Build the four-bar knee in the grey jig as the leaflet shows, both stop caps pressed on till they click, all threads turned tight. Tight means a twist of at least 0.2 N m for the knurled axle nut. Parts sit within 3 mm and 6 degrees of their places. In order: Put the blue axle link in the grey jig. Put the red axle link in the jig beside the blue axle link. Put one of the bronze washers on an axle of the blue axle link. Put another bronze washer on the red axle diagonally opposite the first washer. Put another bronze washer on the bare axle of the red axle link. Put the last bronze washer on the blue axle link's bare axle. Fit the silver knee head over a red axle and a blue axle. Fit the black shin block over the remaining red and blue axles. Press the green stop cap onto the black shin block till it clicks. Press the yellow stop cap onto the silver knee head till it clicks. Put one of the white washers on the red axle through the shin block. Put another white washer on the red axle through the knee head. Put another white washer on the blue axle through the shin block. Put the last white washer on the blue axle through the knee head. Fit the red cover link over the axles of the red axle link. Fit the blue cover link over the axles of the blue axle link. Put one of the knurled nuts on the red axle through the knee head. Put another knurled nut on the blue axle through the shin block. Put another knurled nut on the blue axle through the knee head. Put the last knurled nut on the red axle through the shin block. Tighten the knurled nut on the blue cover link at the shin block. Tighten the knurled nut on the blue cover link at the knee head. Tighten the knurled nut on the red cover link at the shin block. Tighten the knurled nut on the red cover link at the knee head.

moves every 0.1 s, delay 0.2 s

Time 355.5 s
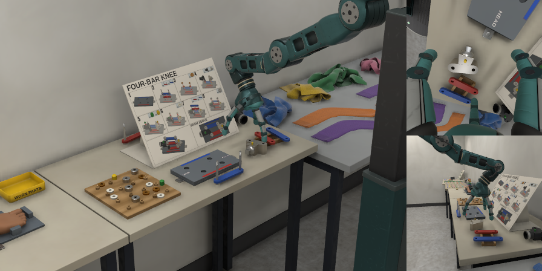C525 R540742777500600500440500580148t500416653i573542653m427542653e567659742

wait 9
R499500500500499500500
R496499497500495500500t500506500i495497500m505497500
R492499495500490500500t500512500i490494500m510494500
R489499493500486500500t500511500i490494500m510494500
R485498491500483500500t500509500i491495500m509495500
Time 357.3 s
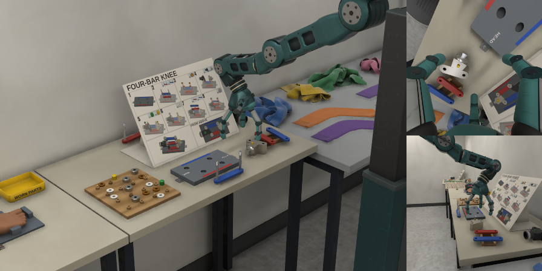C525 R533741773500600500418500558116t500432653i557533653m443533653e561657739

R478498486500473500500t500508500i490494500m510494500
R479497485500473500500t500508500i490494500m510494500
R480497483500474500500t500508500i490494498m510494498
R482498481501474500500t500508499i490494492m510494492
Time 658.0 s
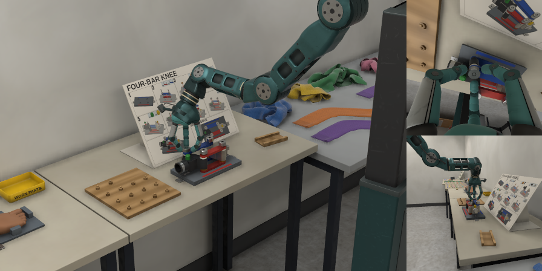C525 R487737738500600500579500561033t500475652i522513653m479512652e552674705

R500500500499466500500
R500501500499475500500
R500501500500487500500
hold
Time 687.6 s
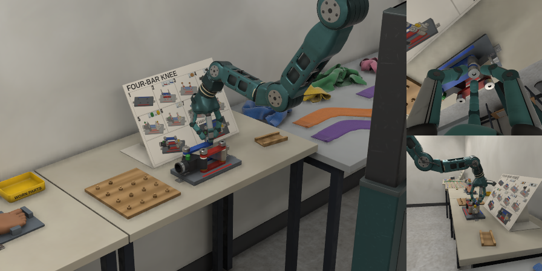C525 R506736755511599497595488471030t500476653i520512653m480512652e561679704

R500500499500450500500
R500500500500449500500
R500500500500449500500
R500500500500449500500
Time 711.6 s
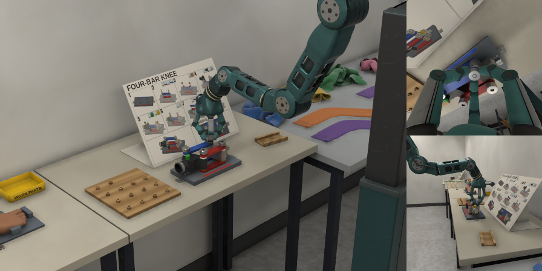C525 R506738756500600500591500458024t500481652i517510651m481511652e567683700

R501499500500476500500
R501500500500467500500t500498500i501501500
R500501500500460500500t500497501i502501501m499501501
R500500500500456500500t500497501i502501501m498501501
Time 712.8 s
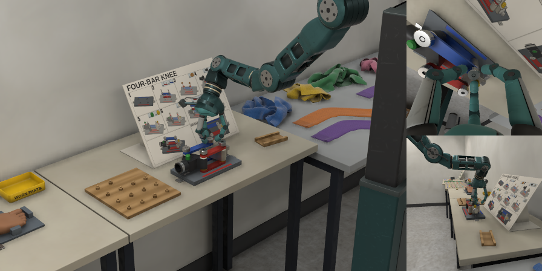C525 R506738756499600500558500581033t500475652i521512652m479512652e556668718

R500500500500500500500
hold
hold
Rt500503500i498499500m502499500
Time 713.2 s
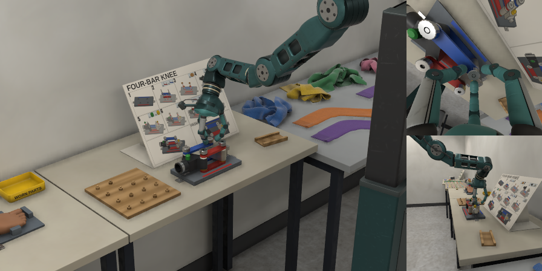C525 R506738756500600500548500588033t500475652i521512652m479512652e554665720

R500500500500501500500t500505500i496498500m504498500
hold
R501501500500501500500t500505500i496498500m504498500
R501500500500502500500t500503499i497498499m503498499
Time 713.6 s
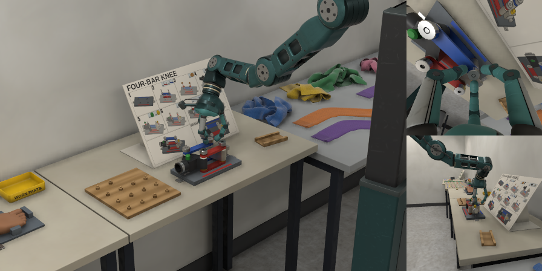C525 R506738756500600500549500587029t500477652i520511652m480512652e554665720

R500500500t500510495i488493493m513493493
R500500500500501500500t500517491i480488487m520488487
R500500500500502500500t500516492i482489489m518489489
R500499500500507500500t500512494i486492492m515492492
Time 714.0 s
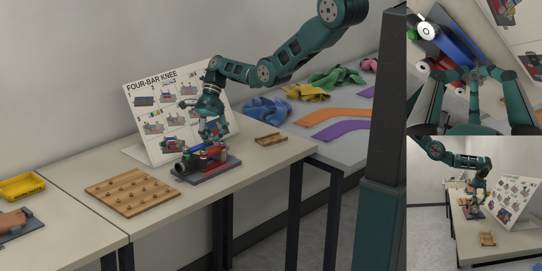C525 R506738756500600500551500586022t500480652i516509652m483510652e555666720

R500499500500512500500t500515493i483490490m518489490
R500499500500515500500t500518491i480488488m521488487
R500499500500515500500t500520490i478487486m523486485
R500499500500510500500t500519490
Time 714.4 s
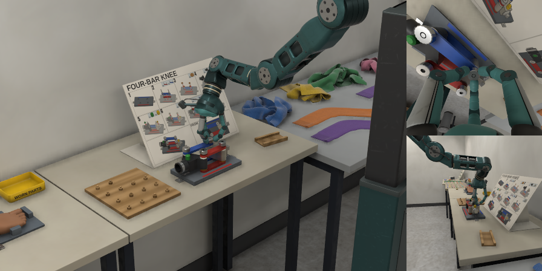C525 R506738756500600500559500581020t500481652i515509651m484509651e556668719

hold
Rt500518491i479488487m521487487
hold
hold
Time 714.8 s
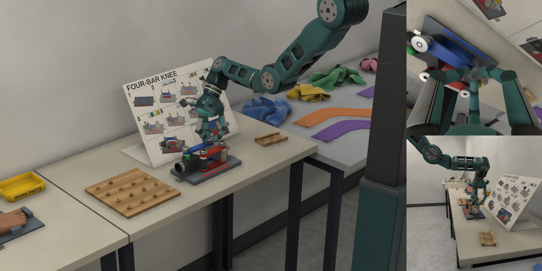C525 R506738756500600500569500572019t500482651i515509651m484509651e558670717

Rt500517491i480488488m520488487
Ri481489488m520488487
R500498500
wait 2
Rt500520489i477486485m524486484
R500499500501502500500t500526484i470483477m530482476
R500499500501507500500i469482476m531481475
R500498500500513500500t500526484
R500498501500515500500
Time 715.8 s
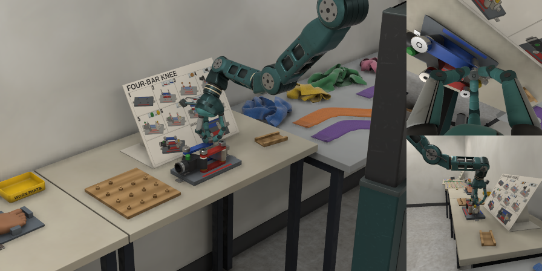C525 R506738756500600500571500571018t500482651i515509651m484509651e558671716

R501498501500515501500m531481475
R501498500500510501500
hold
hold
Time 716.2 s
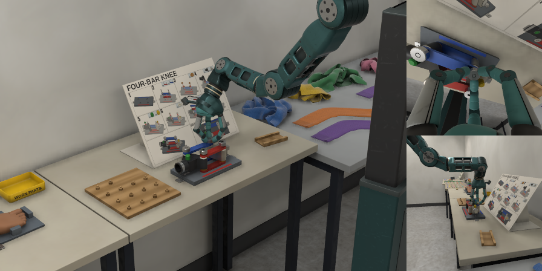C525 R506738756499600500583500556018t500482651i515508651m484509651e560674714

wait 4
R501498500
hold
hold
R501498500500508500500
R501498500500514500500
R501498500500517500500
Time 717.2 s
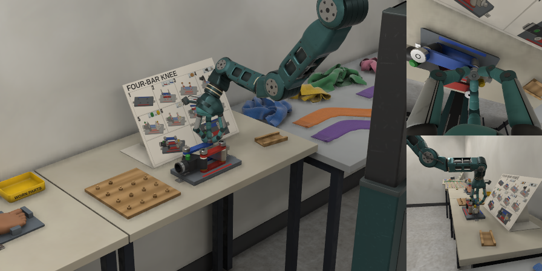C525 R506738756500600500583500556018t500482651i515508651m484509651e561674713

R501498500500516500500
R501498500500511500500
hold
hold
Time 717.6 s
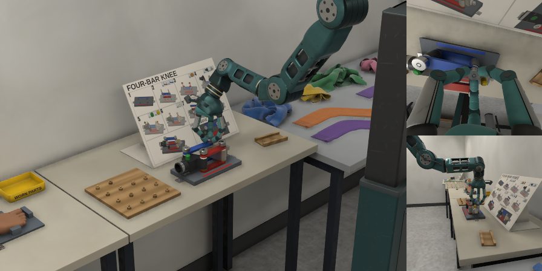C525 R506738756500600500592500539019t500482651i515509651m484509651e563677710

R501498500501509500500
R501498501500515500500
R501498500500517500500
R501499499500516500500i472484478m533480475
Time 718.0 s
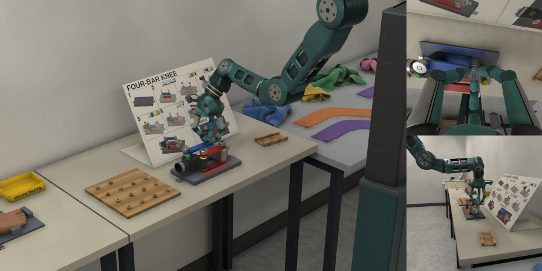C525 R506738756500600500595500533019t500482651i515508651m484509651e563677709

R501498498500511500500
Rt500528483i473485479m533480474
hold
Rt500528483i474485480m532480475
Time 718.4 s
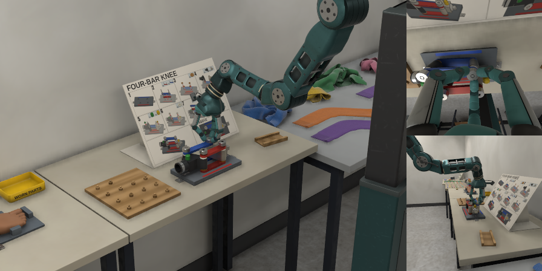C525 R506738756500600500599500515018t500481651i512507650m483510651e565679707

Rt500522488i480488486m525484482
Rt500508497i493496496m509494495
R499499499500500500500t500499500i501500500m499500500
Rt500499500
Rt500499500i501500500m499501500
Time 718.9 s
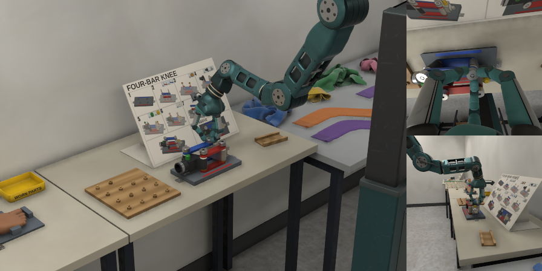C525 R507738756500600500599500513019t500480652i512507650m484509651e565679706

R500500499t500498499i501500499m499501499
hold
R500500499500501500500t500499500
R500498499
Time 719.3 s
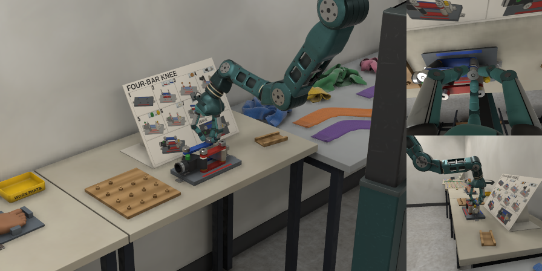C525 R506738756500600500599500513024t500478652i515509651m481511652e565679706

R500493500t500501500
R500487500
R498481498500498500500t500499500i503502501m499501501
R497479496501495501500i505503502m498501501
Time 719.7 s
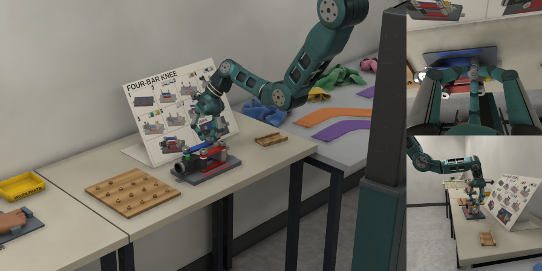C525 R506736756500600500599500512025t500477652i515509650m481511651e565679706

R496485496502486502500t500498501i505503502m498501501
R498493497505477504500i504502502m498501501
R499497497511468508500
R499498496517463510500
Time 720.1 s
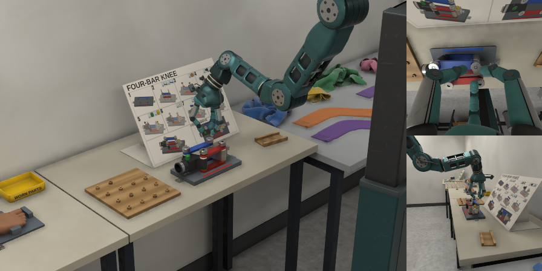C525 R505729754498600502598501522030t500476652i519511651m480512651e565679706

R499498495521460510500
R498498495523459509500
R497499495524458505500
R497499496525458501500
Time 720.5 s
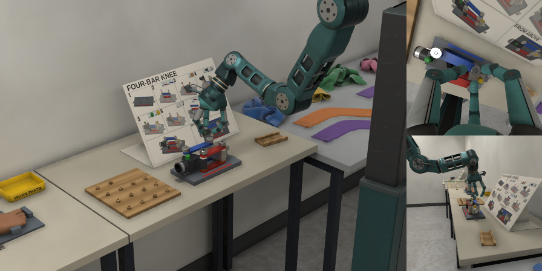C525 R504728754483597517578503562033t500475652i521512652m478512652e568682703

R496499496527459498500
R496499496529460496500
R496499495528461492500
R496499495527461489500
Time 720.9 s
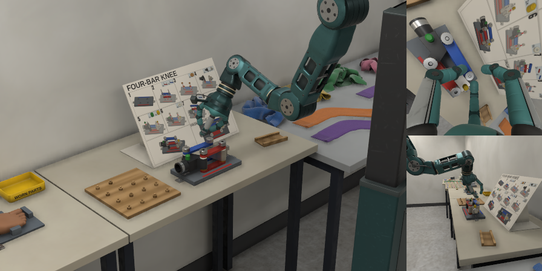C525 R502727752460585535522472593033t500475652i521512652m478512652e571684698

R496499495528461486500
R496499495528462485500
R495499496526463482500
R495499496524463479500
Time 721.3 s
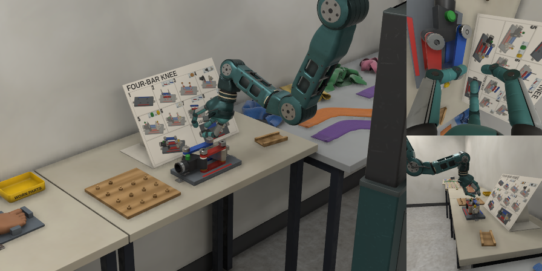C525 R501726750449575542465438570033t500475652i521512652m478512652e570686694

R495498496522462477500
R495498496519461476500
R495499497516461475500
R495499497513461474500
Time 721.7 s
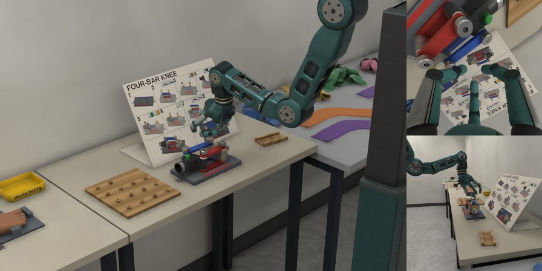C525 R499726748448576540422439514033t500475652i521512652m478512652e567685690

R495499497510460473500
R494499497508459474500
R495499497505458475500
R495499496503456477500
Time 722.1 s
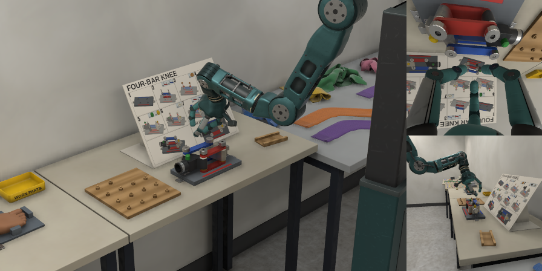C525 R497725747457585530413469462033t500475652i521512652m478512652e561683690

R495499497500456479500
R495500497497455480500
R495499498495454482500
R496499497493455484500
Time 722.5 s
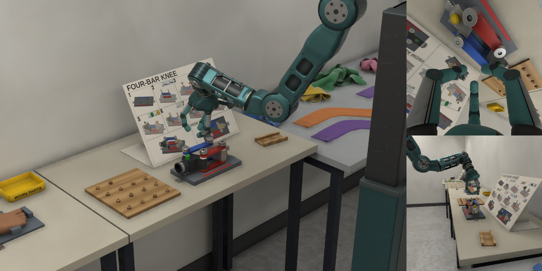C525 R495726745479597512454501411033t500475652i521512652m478512652e556681691

R495499497493456488500
R496500497493458492500
R497500498495464497500
R498499498497471500500
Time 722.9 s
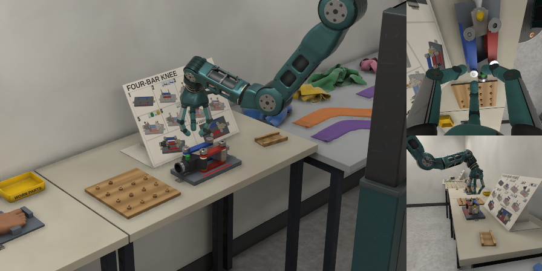C525 R493725743500600495519496402033t500475652i521512652m478512652e552678695

R500499499499484501500
R501500499500494500500
R500501500500499500500
hold
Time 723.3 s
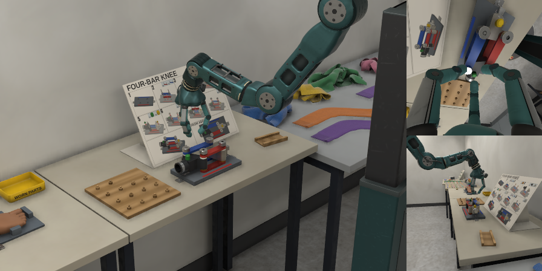C525 R492725742506599492556490418033t500475652i521512652m478512652e553678697

hold
hold
hold
R500500499
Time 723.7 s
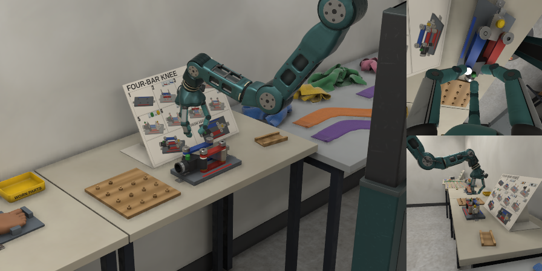C525 R492725742506599492557490419033t500475652i521512652m478512652e553678697

R500501499
hold
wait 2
B496500501
B484500503
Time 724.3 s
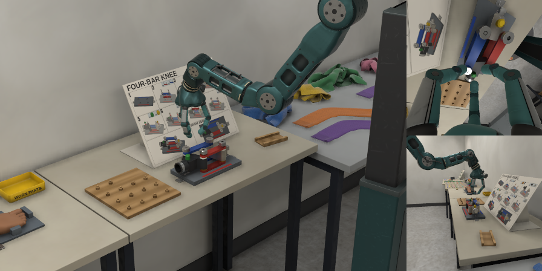C525 R492726742506600492557490419033t500475652i521512652m478512652e553678697

B470500507
B465499514
B472499516
B486499511
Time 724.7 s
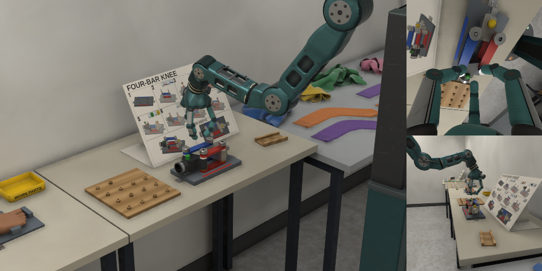C525 R498727739506599491557489418033t500475652i521512652m478512652e559678694

hold
hold
hold
hold
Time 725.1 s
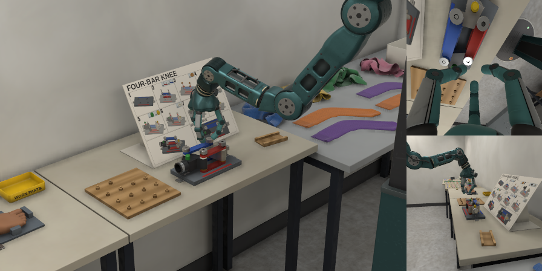C525 R502725730506600492559491420033t500475652i521512652m478512652e564678687

hold
hold
hold
hold
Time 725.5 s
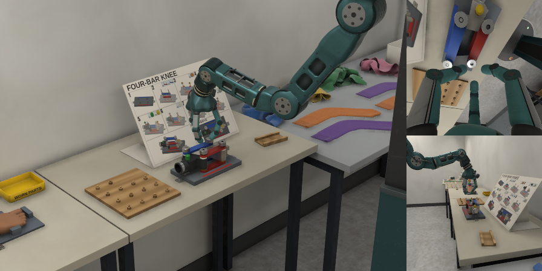C525 R502725732506600492559490420033t500475652i521512652m478512652e563678688

hold
R499503501500499500500 B500500500
R499513501498495498500
R498525503496491497500
